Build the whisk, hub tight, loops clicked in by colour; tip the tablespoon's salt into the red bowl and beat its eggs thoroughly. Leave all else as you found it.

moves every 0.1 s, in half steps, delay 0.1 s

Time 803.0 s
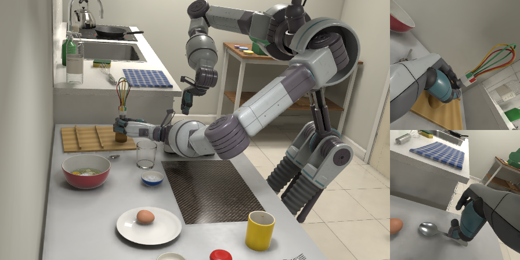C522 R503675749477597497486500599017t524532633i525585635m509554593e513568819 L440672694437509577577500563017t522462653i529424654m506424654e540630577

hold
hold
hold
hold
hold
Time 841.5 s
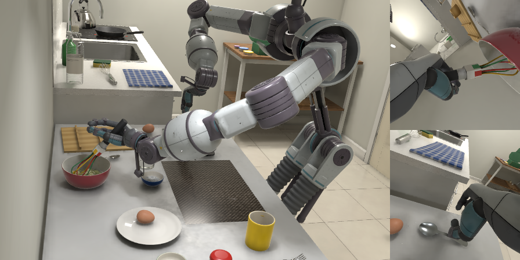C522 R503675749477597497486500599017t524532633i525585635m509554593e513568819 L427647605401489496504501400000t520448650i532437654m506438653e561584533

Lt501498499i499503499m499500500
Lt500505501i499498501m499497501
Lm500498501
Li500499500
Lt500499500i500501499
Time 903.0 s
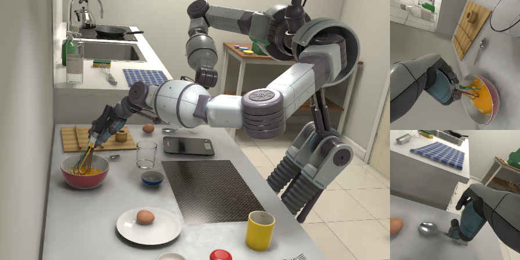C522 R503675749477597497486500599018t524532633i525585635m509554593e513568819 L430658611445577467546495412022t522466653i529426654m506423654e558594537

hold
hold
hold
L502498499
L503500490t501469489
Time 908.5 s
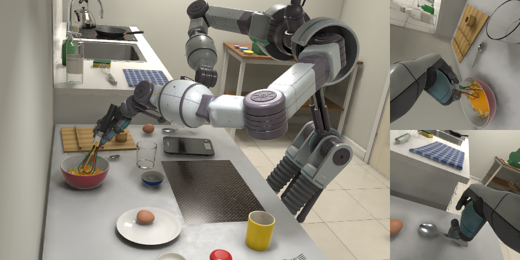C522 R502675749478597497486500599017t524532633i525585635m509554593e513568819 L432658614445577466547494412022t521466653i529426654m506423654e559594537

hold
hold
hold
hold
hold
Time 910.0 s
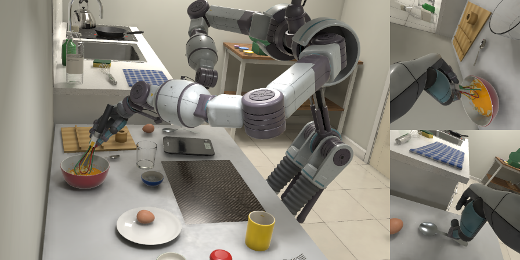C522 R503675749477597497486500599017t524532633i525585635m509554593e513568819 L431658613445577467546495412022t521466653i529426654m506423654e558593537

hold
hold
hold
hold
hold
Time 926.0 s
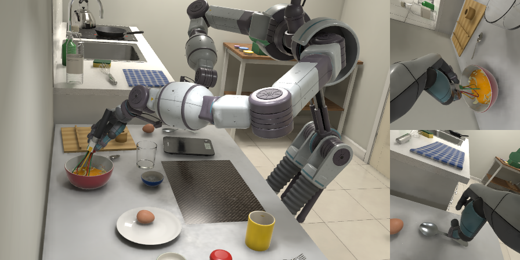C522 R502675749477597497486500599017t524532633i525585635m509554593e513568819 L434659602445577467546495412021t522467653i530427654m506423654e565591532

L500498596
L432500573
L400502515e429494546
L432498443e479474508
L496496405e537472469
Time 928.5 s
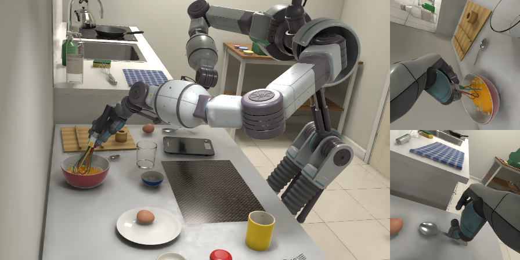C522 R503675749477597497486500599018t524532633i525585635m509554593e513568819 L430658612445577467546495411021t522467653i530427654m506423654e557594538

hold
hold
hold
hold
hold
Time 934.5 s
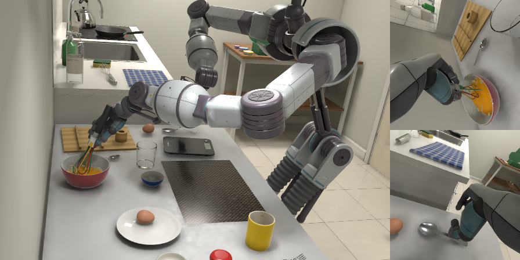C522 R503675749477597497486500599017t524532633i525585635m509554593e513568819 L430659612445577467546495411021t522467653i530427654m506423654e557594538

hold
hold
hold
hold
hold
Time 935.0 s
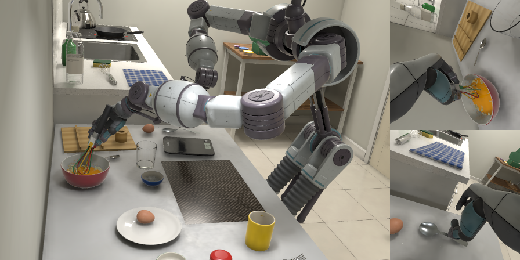C522 R503675749477597497486500599017t524532633i525585635m509554593e513568819 L430659612445577467546495411021t522467653i530427654m506423654e557594538

hold
hold
hold
hold
hold
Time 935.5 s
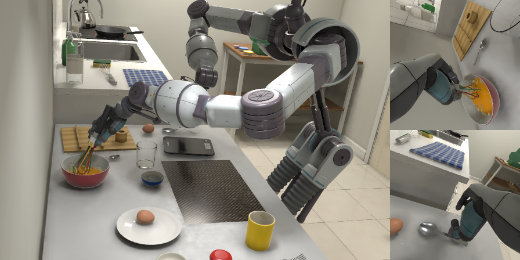C522 R503675749477597497486500599017t524532633i525585635m509554593e513568819 L430659612445577467546495411021t522467653i530427654m506423654e557594538

hold
hold
hold
hold
L503496498
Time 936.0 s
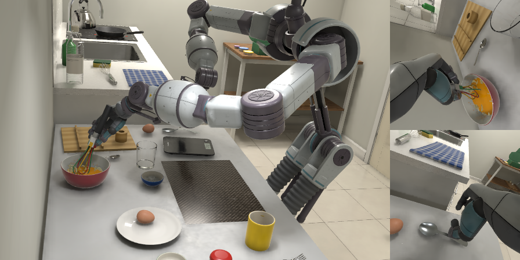C522 R503675749477597497486500599017t524532633i525585635m509554593e513568819 L430659612445577467546495411021t522467653i530427654m506423654e557594538

L508494494
L513488491
L516484491
L515476490
L511474492
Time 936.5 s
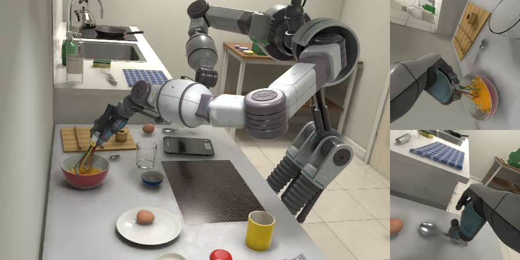C522 R503675749477597497486500599017t524532633i525585635m509554593e513568819 L432657611445577467546495411021t522467653i530427654m506423654e560593536

L508470494
L507470495
L507474495
L505482497
L503492498i499513496e500488497
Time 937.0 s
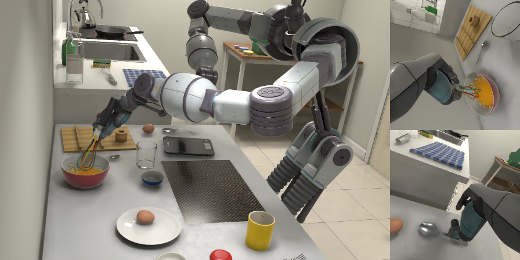C522 R503675749477597497486500599017t524532633i525585635m509554593e513568819 L435650609445577467546495411021t522467653i530427654m506423654e562590534

hold
hold
hold
hold
hold
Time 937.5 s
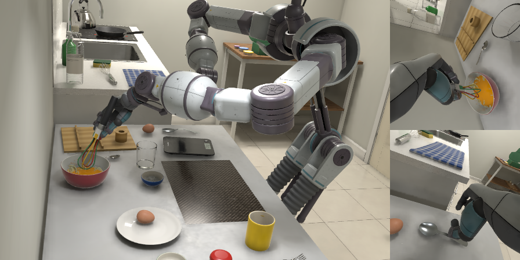C522 R503675749477597497486500599017t524532633i525585635m509554593e513568819 L435649609445577467546495411021t522466653i531427655m506423654e562588533

hold
L500498500
L503496500
hold
hold
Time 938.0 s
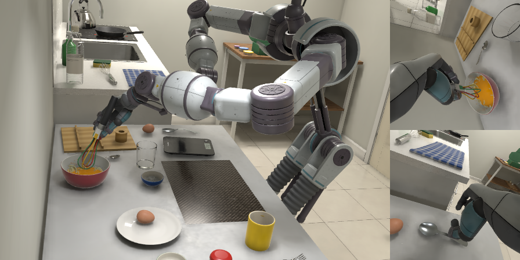C522 R503675749477597497486500599017t524532633i525585635m509554593e513568819 L435649609445577467546495411021t522466653i531427655m506423654e562588533

hold
hold
hold
hold
hold
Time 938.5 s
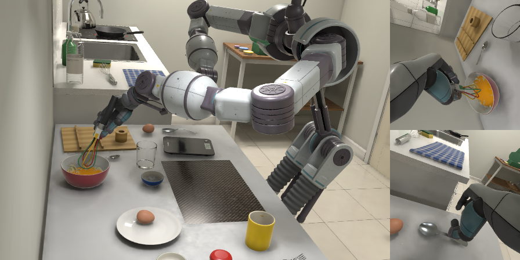C522 R503675749477597497486500599017t524532633i525585635m509554593e513568819 L435649609445577467546495411021t522466653i531427655m506423654e562588533

hold
hold
hold
hold
hold
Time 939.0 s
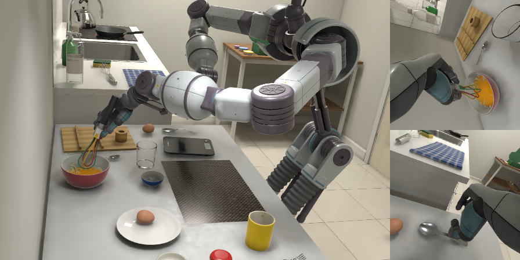C522 R503675749477597497486500599017t524532633i525585635m509554593e513568819 L435649609445577467546495411021t522466653i531427655m506423654e562588533

hold
hold
hold
hold
hold
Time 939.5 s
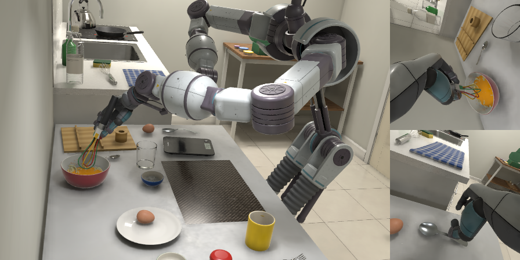C522 R503675749477597497486500599017t524532633i525585635m509554593e513568819 L435649609445577467546495411021t522466653i531427655m506423654e562588533

hold
hold
hold
hold
hold
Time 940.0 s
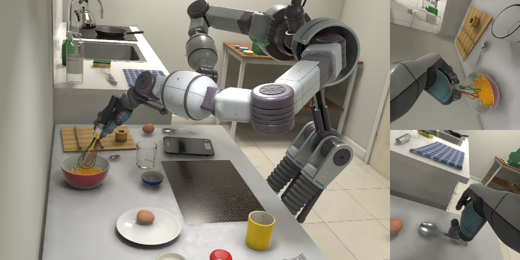C522 R503675749477597497486500599017t524532633i525585635m509554593e513568819 L435649609445577467546495411021t522466653i531427655m506423654e562588533

hold
hold
hold
hold
hold
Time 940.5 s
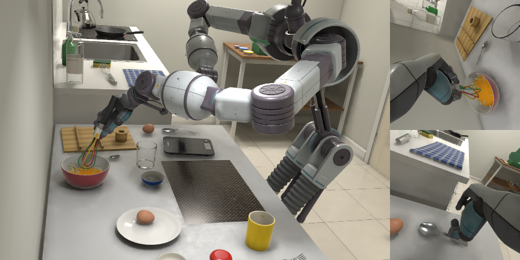C522 R503675749477597497486500599017t524532633i525585635m509554593e513568819 L435649609445577467546495411021t522466653i531427655m506423654e562588533

hold
hold
hold
hold
hold
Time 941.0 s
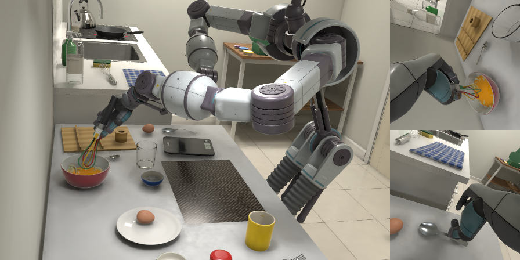C522 R503675749477597497486500599017t524532633i525585635m509554593e513568819 L435649609445577467546495411021t522466653i531427655m506423654e562588533

hold
hold
hold
hold
hold
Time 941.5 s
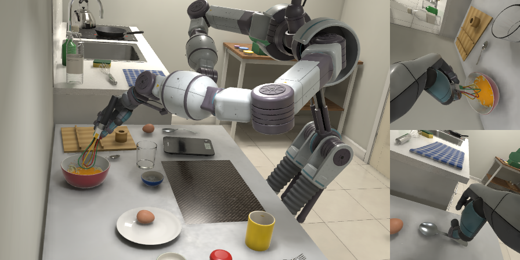C522 R503675749477597497486500599017t524532633i525585635m509554593e513568819 L435649609445577467546495411021t522466653i531427655m506423654e562588533

hold
hold
hold
hold
hold
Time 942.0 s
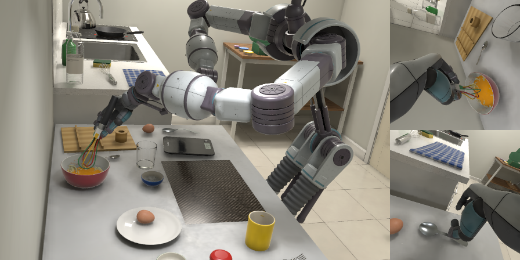C522 R503675749477597497486500599017t524532633i525585635m509554593e513568819 L435649609445577467546495411021t522466653i531427655m506423654e562588533

hold
hold
hold
hold
hold
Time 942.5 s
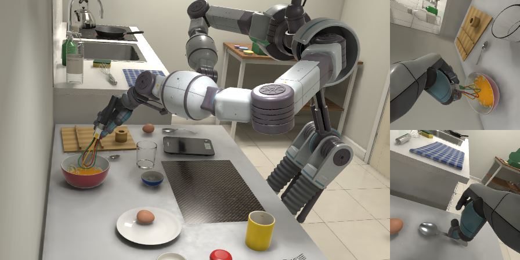C522 R503675749477597497486500599017t524532633i525585635m509554593e513568819 L435649609445577467546495411021t522466653i531427655m506423654e562588533

hold
hold
hold
hold
hold
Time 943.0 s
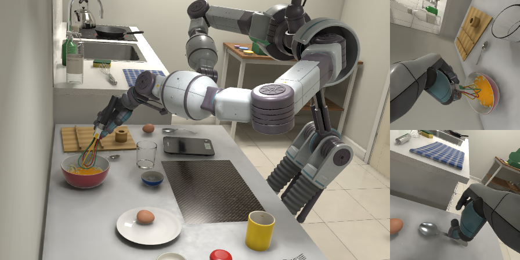C522 R503675749477597497486500599017t524532633i525585635m509554593e513568819 L435649609445577467546495411021t522466653i531427655m506423654e562588533

hold
hold
hold
hold
hold
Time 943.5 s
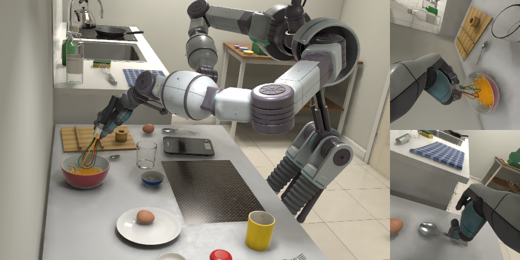C522 R503675749477597497486500599017t524532633i525585635m509554593e513568819 L435649609445577467546495411021t522466653i531427655m506423654e562588533

hold
hold
hold
hold
hold
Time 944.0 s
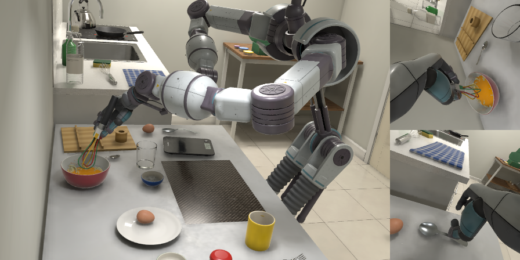C522 R503675749477597497486500599017t524532633i525585635m509554593e513568819 L435649609445577467546495411021t522466653i531427655m506423654e562588533

hold
hold
hold
hold
hold
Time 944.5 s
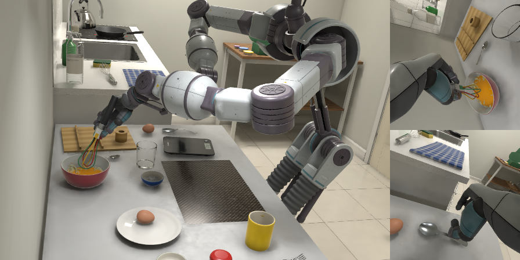C522 R503675749477597497486500599017t524532633i525585635m509554593e513568819 L435649609445577467546495411021t522466653i531427655m506423654e562588533

hold
hold
hold
hold
hold
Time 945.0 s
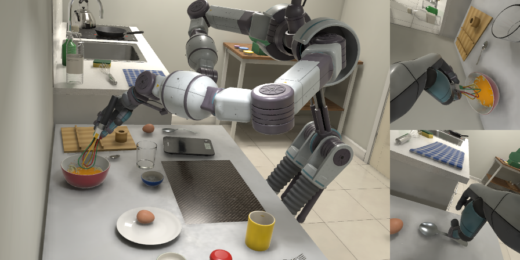C522 R503675749477597497486500599017t524532633i525585635m509554593e513568819 L435649609445577467546495411021t522466653i531427655m506423654e562588533

L500496500
L500472500498502501500
L500450500496506501500
L501448502491510501500
L502464503486512500500
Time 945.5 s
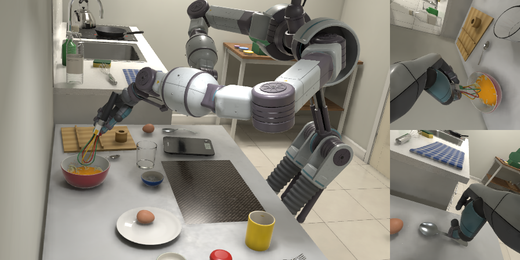C522 R503675749477597497486500599017t524532633i525585635m509554593e513568819 L435643609444576467545494411021t522466653i531427655m506423654e562585533

L502478506481516501500
L500480510477522502500
L502486513472526503500
L502488516468530503500
L502494520465532506500
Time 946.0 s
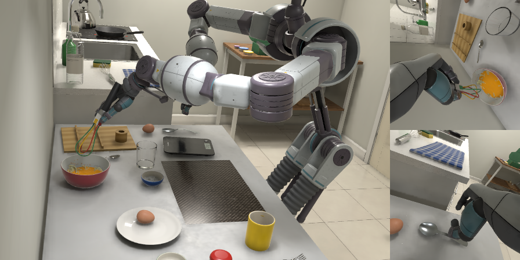C522 R503675749477597497486500599017t524532633i525585635m509554593e513568819 L435637611437569464529478407021t522466653i531427655m506423654e560579533

L502496523464532504500e473472517
L501500526464532504500e471470518
L499500530462532505500
L500508532461532504500
L500506534461532504500
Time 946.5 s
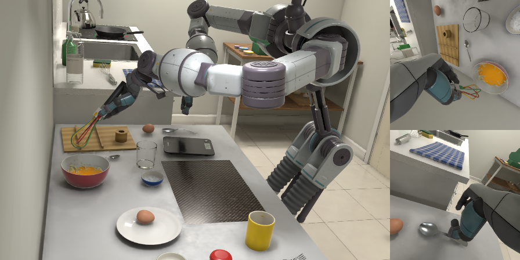C522 R503675749477597497486500599017t524532633i525585635m509554593e513568819 L435636616424554464504448414021t522466653i531427655m506423654e553573537

L500506534462530505500
L501510539462530505500
L497512541462530505500
L497512541459530505500
L497518544459530505500e457478540
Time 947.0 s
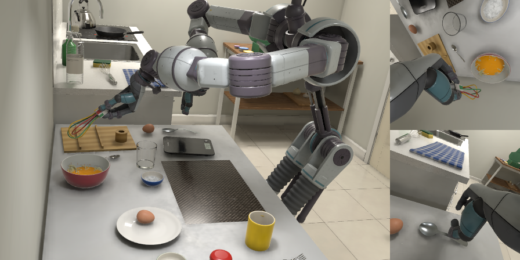C522 R503675749477597497486500599017t524532633i525585635m509554593e513568819 L434637626412539472486422439021t522466653i531427655m506423654e544569544

L494516543459530505500
L494518543460530506500
L494522543460530506500
L493522545459528507500
L488520545459528507500
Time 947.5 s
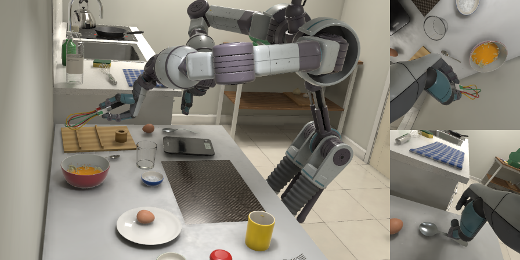C522 R503675749477597497486500599017t524532633i525585635m509554593e513568819 L432642638405526486478405477021t522466653i531426655m506423654e533565555

L488524545459528507500
L488526545459528507500
L487528547459526507500e458490565
L484526546459526507500e458490569
L483526544460526509500e461494570
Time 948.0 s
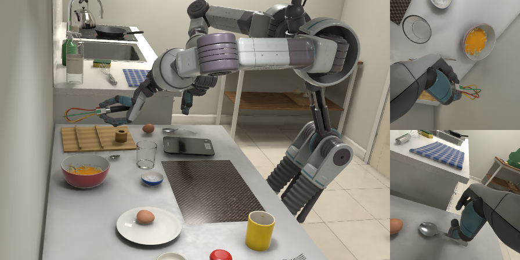C522 R503675749477597497486500599017t524532633i525585635m509554593e513568819 L428648650402517503484403519021t522466653i531426655m506423654e522563570

L483528542460526509500
L482530540458524510500
L480528541458524510500
L480530541460524509500e479530550
L480528537460524509500e488558531
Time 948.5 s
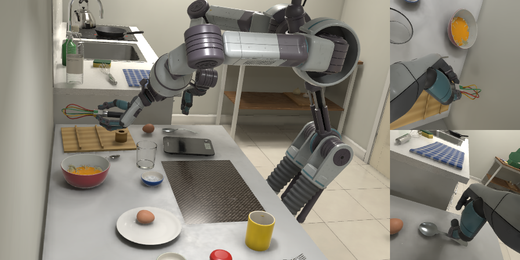C522 R503675749477597497486500599018t524532633i525585635m509554593e513568819 L423655662403513520500417555021t522466653i531426655m506423654e513562588

L482532533461522511500e494572519
L480528531459522512500i499514495e498572518
L480528531459522512500e502572516
L480526531462522512500e504568512
L484530529465520513500e504564512
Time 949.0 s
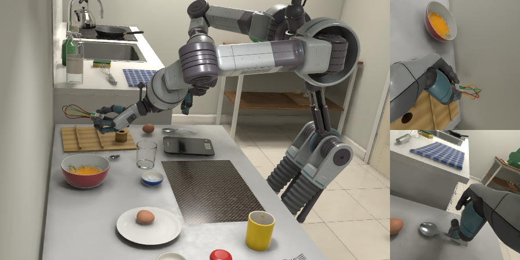C522 R503675749477597497486500599018t524532633i525585635m509554593e513568819 L418662671408516535520443580021t522466653i531427655m506423654e511578594

L484528526467518512500e503554515
L485524523471516511500e505548514
L485522520474514509500e508548511
L488524518479512508500e509546509
L489522515483510507500e505532514
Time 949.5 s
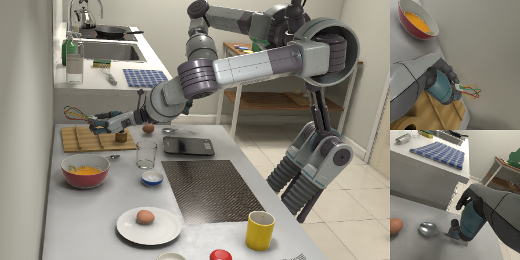C522 R503675749477597497486500599017t524532633i525585635m509554593e513568819 L413669679413520544538470588021t522466653i531427655m506423654e512592598

L492522513486508505500e500520517
L492514513491506504500e497508517
L496516508494504502500
L498514504
L500508500498500501500
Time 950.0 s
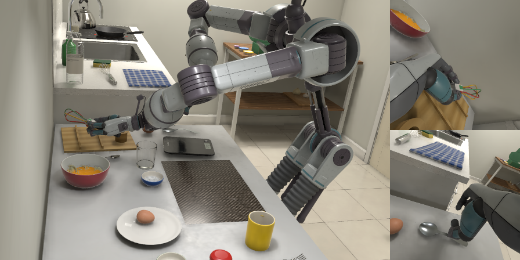C522 R503675749477597497486500599017t524532633i525585635m509554593e513568819 L411674683415521548545482588021t522466653i531427655m506423654e512597602

L500502500
L500500500
hold
hold
hold
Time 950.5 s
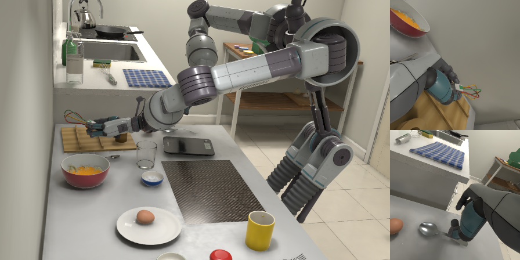C522 R503675749477597497486500599017t524532633i525585635m509554593e513568819 L411675682415521548545483588021t522466653i531427655m506423654e512598602

hold
hold
hold
hold
hold
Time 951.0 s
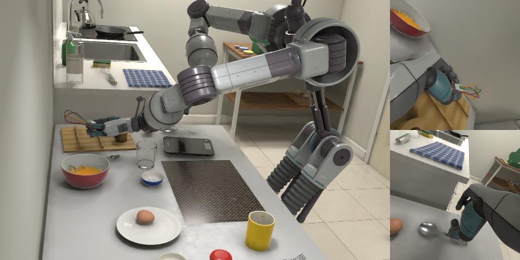C522 R503675749477597497486500599017t524532633i525585635m509554593e513568819 L411675683415521548545483588021t522466653i531427655m506423654e512598602

hold
hold
hold
hold
hold
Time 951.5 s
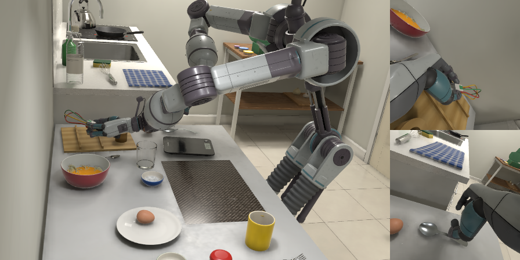C522 R503675749477597497486500599017t524532633i525585635m509554593e513568819 L411675683415521548545483588021t522466653i531427655m506423654e512598602

hold
hold
hold
hold
hold
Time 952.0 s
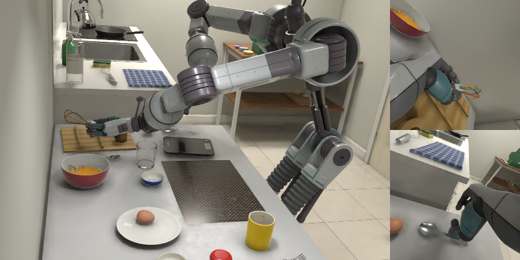C522 R503675749477597497486500599017t524532633i525585635m509554593e513568819 L411675683415521548545483588021t522466653i531427655m506423654e512598602

hold
hold
hold
hold
hold
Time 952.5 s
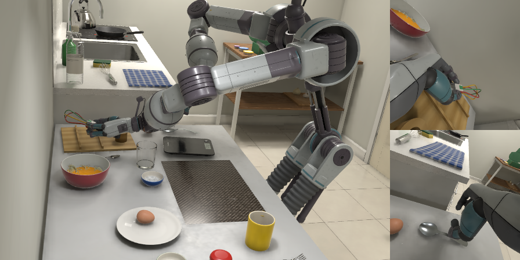C522 R503675749477597497486500599017t524532633i525585635m509554593e513568819 L411675683415521548545483588021t522466653i531427655m506423654e512598602

hold
hold
hold
hold
hold
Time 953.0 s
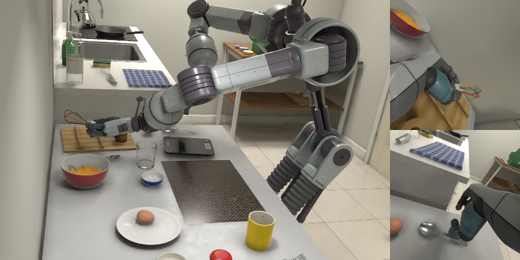C522 R503675749477597497486500599017t524532633i525585635m509554593e513568819 L411675683415521548545483588021t522466653i531427655m506423654e512598602

L500506500
L500512500500500497500
L500520500
L499522498500498497500
L502528499500498497500
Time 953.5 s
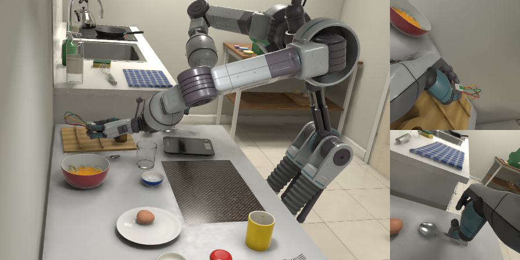C522 R503675749477597497486500599017t524532633i525585635m509554593e513568819 L411677683415522548545482588021t522466653i531427655m506423654e512599603

L500524500500498497500
L500522500
L499516498
L500514497
L502508499
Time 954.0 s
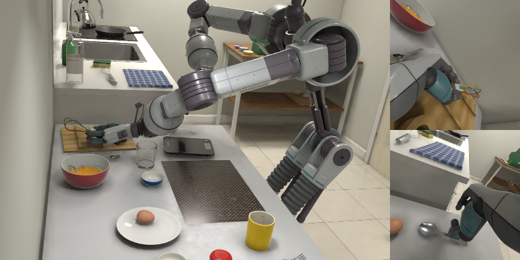C522 R503675749477597497486500599017t524532633i525585635m509554593e513568819 L411684682415523547543481588021t522466653i531427655m506423654e513603605

L500506500499500498500
L500504500
hold
hold
hold
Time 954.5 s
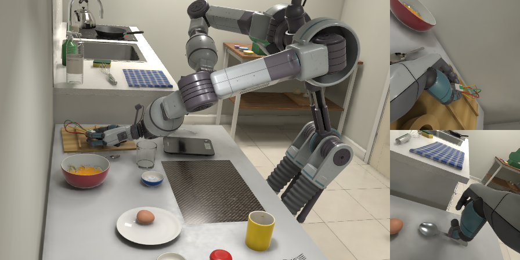C522 R503675749477597497486500599017t524532633i525585635m509554593e513568819 L411686682415524547543482588021t522466653i531427655m506423654e513604605

hold
hold
hold
hold
hold
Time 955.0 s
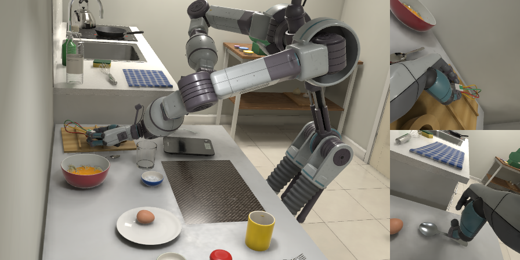C522 R503675749477597497486500599017t524532633i525585635m509554593e513568819 L411686682415524547543482588021t522466653i531427655m506423654e513604605

hold
hold
hold
hold
hold
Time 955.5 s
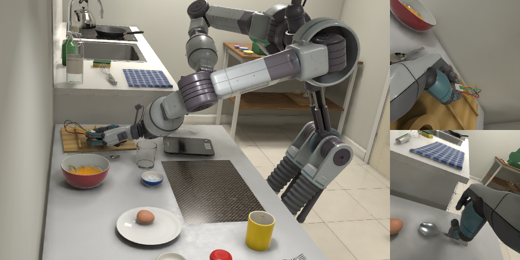C522 R503675749477597497486500599017t524532633i525585635m509554593e513568819 L411686682415524547543482588021t522466653i531427655m506423654e513604605

L500500500
hold
hold
hold
hold
